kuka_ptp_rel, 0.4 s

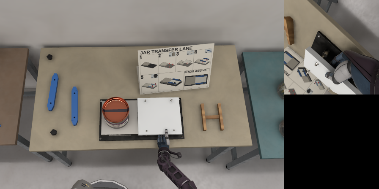R joints 16 87 -56 120 -23 -35 -75, 465 -370 51, 99 1 15, 16 -5 -99, 8, tips 13 28 103, 18 49 104, 2 49 105, -11 48 103, -23 46 91. Torso joints 654. Base. Camera 44 -215 1608, 38 -1 -93, 4 -100 3

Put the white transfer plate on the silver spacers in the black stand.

PTP_REL {A1 7.26, A2 -0.38, A3 3.10, A4 1.42, A5 43.07, A6 -5.07, A7 -35.19}
GRIP(0.0)
